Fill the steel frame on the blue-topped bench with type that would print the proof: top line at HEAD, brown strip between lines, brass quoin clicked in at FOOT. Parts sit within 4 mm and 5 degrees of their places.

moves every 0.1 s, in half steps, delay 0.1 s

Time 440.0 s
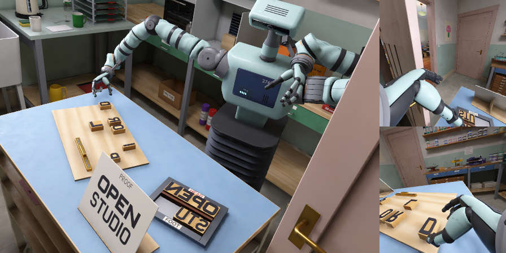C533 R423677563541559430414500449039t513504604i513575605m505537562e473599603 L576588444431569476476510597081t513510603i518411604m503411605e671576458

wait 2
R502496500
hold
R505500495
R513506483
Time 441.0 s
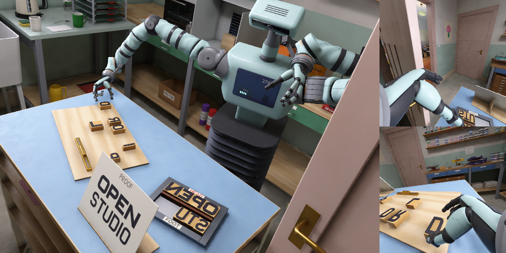C533 R426680557541559430414500449039t513504604i513574605m505537562e472600602 L576588444431569476476510597081t513510603i518411604m503411605e671576458

R505520495t500504500i500494500
Rt500504500i500494500
Rt500504500
Rt500501500i500498500
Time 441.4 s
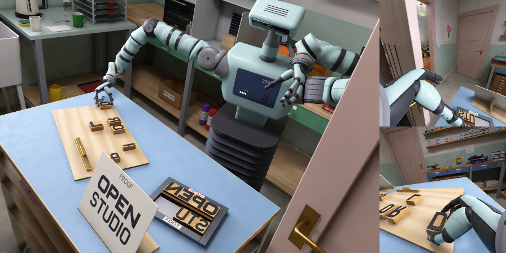C533 R427684556541558430414500449032t513508604i513568605m505537562e471602601 L576588444432569476476510597081t513510603i518411604m503411605e671576458

Rt500506500i500494500m500500499
Rt501512499i501488499m500500497
Rt501514499i501486499
R501490502t501515498i502486498m500500497
R502474500i502485498m500500497
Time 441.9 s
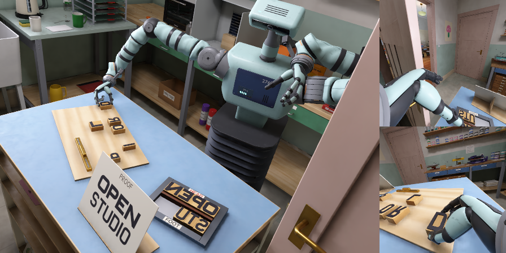C533 R427684556541559430414500449030t513509604i513566605m505537559e471602601 L576588444432569476476510597081t513510603i518411604m503411605e671576458

R508458494498500500500t501515498
R515444483497498497500m500500497
R526444463495496497500
R541462436491492496500
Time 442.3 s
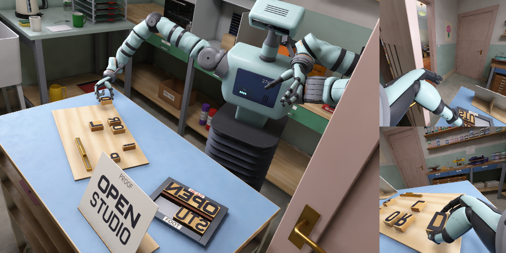C533 R430674551543556429415500448030t513509604i514566606m505537556e475594603 L576588444431569476476510597081t513510603i518411604m503411605e671576458

R551480418489490493500m500500498
R555492413488490491500
R555496413488490491500
R554496415487490493500m500501498
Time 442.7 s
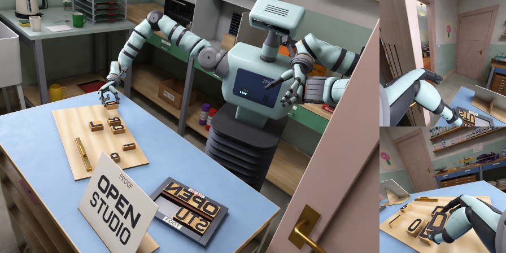C533 R441671532551548428419500442030t513509604i514566606m505537554e474595602 L576588444432569476476510597081t513510603i518411604m503411605e671576458

R554494415487490493500
R555494413490490491500
R555496413490490491500
R555498413490490491500
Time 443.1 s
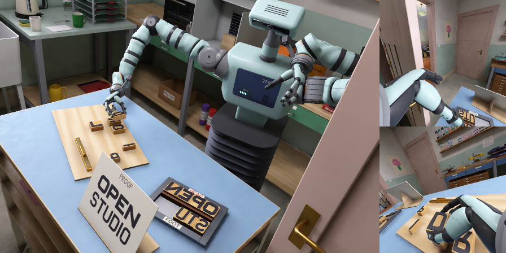C533 R453671512559538429423500436030t513509604i514566606m505538553e470601598 L576588444431569476476510597081t513510603i518411604m503411605e671576458

R555498413491490494500e481532462
R555496413493490494500
R555494413495490497500
R557496413497490497500
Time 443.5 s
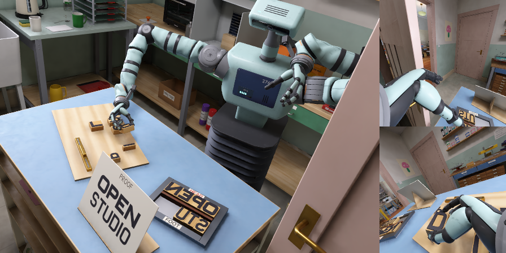C533 R465671492567531432429500430030t513509604i514566606m505538553e466608589 L576588444432569476476510597081t513510603i518411604m503411605e671576458

R557498413500492500500
R555498413501492502500
R555496413503490505500
R555496413504490507500
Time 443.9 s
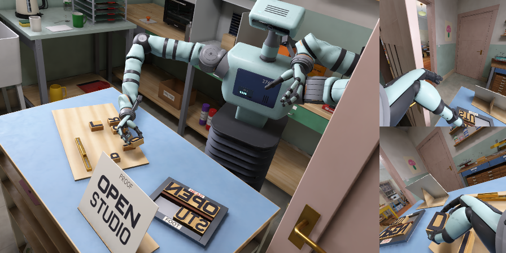C533 R477671473571532438434500425030t513509604i514566606m505538553e464616577 L576588444432569476476510597081t513510603i518411604m503411605e671576458

R555498413506492508500e499526428
R553498412508492510500
R555498413509492513500
R555498413509492513500
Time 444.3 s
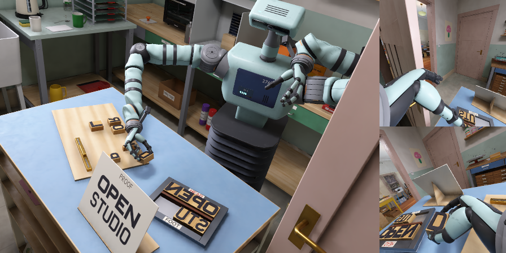C533 R490672453573540445440500420030t513509604i514566606m505538553e464622561 L576588444432569476476510597081t513510603i518411604m503411605e671576458

R553498412507492512500t502515499i500485498
R551498410507492512500
R553500410507492512500e539470386
R553500410507492512500e554442375
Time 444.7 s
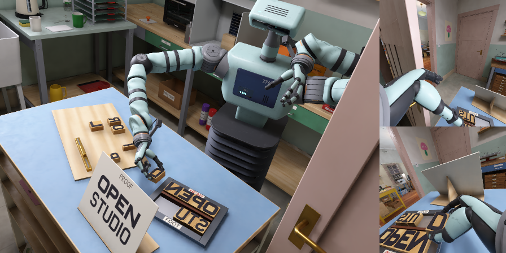C533 R502673433574549453446500416030t514509605i512566606m505538553e470622539 L576588444432569476476510597081t513510603i518411604m503411605e671576458

R548502415507492512500e569438379
R541506426507494512500e576456395
R531508444505496512500e567478422
R516510469e545498453
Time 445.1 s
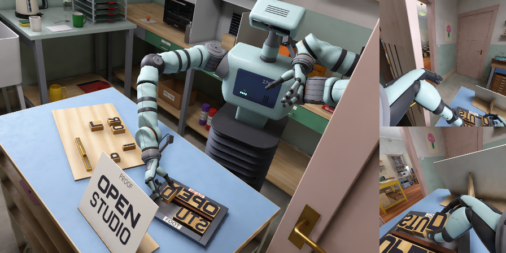C533 R512675417572557461452501412030t514509605i512566606m505538553e485612517 L577588443431569476476510597081t513510603i518411604m503411605e671576458

R505512489501500504500
R500508498
R502504500t499515498i502485497
hold
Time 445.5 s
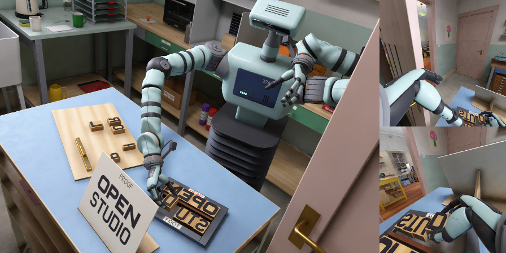C533 R512677415571558461452500412030t514509605i512566606m505538553e488613514 L577588444431569476476510597081t513510603i518411604m503411605e671576458

hold
hold
hold
hold
hold
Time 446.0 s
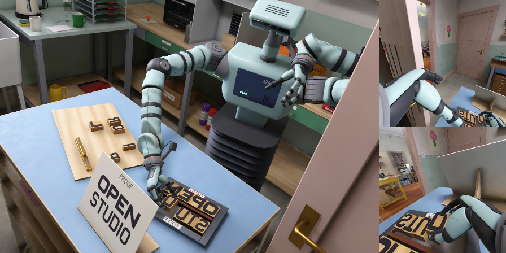C533 R512678415571559461452500412030t512509605i512566605m505538553e488614514 L577588444431569476476510597081t513510603i518411604m503411605e671576458

R500496506
R500496508
hold
R501498504
hold
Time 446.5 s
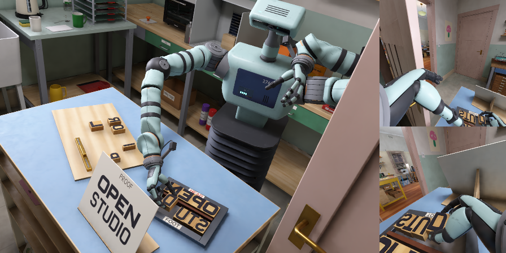C533 R512678415571559461452500412030t512509605i512566605m505538553e488614515 L577588444431569476476510597081t513510603i518411604m503411605e671576458

hold
R509502498
R516508494
R516510494
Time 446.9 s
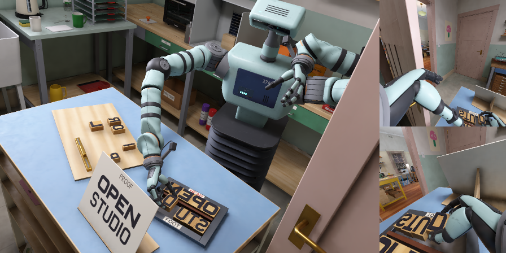C533 R513679414571559461452500412030t512509605i512566605m505538553e489615514 L577588444431569476476510597081t513510603i518411604m503411605e671576458

R514512495500502500500
R509510498
R506510501
R503512503
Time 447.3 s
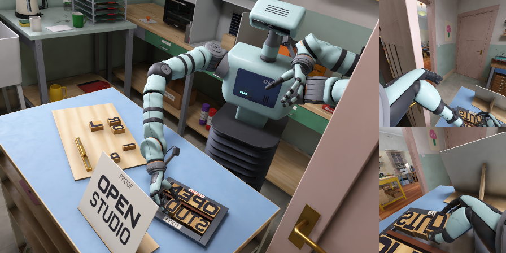C533 R515682413571559461451500413030t512509605i512566605m505538553e490619513 L577588444431569476476510597081t513510603i518411604m503411605e671576458

R501512504t501513499i502488499
R501508504t501505500i501495500
R501502502t500499500i499500500
Rt500499500i499501500
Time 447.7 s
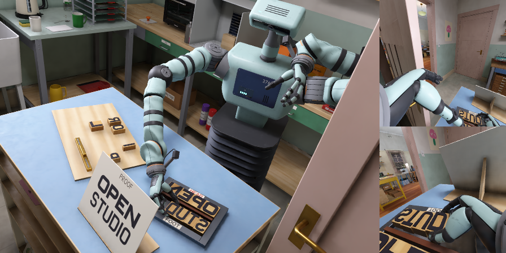C533 R515684413571559460451500413031t512508605i513566605m505538553e491620512 L577588444431569476476510597081t513510603i518411604m503411605e671576458

R503500505t500499500i499502500
Rt500499500i499503500
R502500507t500496500i499506500
Ri499508500m500499504
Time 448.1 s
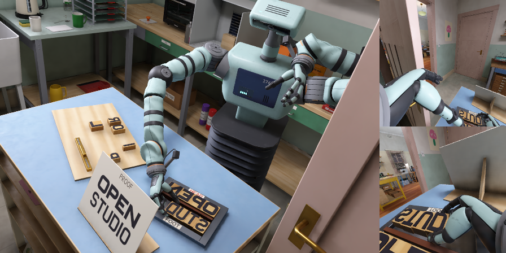C533 R515684413571558460451500413034t512506605i513567605m505538553e490621513 L577588444431569476476510597081t513510603i518411604m503411605e671576458

Rt501498500i500509500m500500505
Rt501500500i499508499m500500505
Rm500500505
Rt500501500m500499504
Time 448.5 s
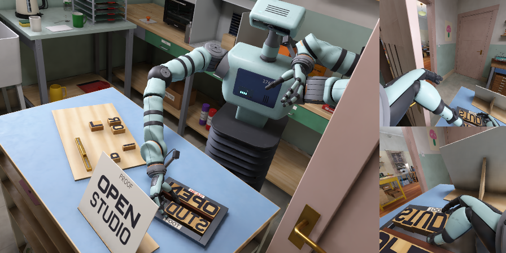C533 R515684413571558460451500413040t513504605i513575605m505538558e490621513 L577588444431569476476510597081t513510603i518411604m503411605e671576458

R501486504500500500500m500499504
R501472504i499501500
R493460519500504500500i500498500
R484454541500506498500t500499500
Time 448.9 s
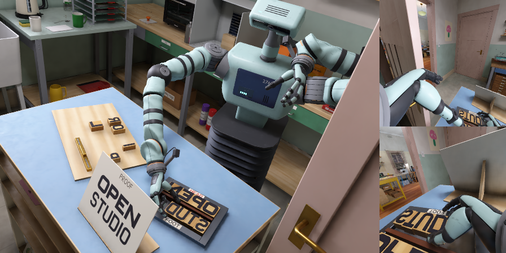C533 R515681413570559460451500413039t513505605i512577605m505537562e486619516 L577588443431569476476510597081t513510603i518411604m503411605e671576458

R469462565500508498500
R457474582500512500500
R447482590498516501500
R449490588498516500500i500499501
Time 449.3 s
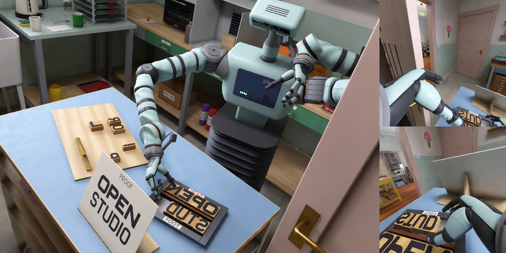C533 R506674427566559454443500418039t513504605i512575605m505537562e472633540 L576588444431569476476510597081t513510603i518411604m503411605e671576458

R449494588499514498500
R449496588500514498500
R449496588500516500500
R449498588500516500500
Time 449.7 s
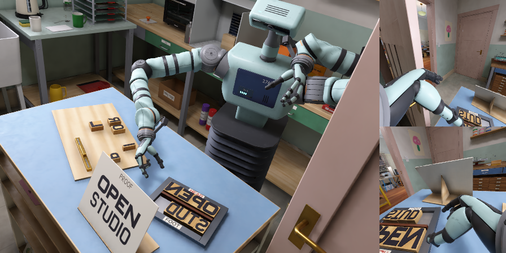C533 R494673446560559446433500426039t513504605i512575606m505537562e466635561 L576588444431569476476510597081t513510603i518411604m503411605e671576458

R449498588500516498500
R449496588499516498500
R449496588499514498500
R449498588500514500500e503462579
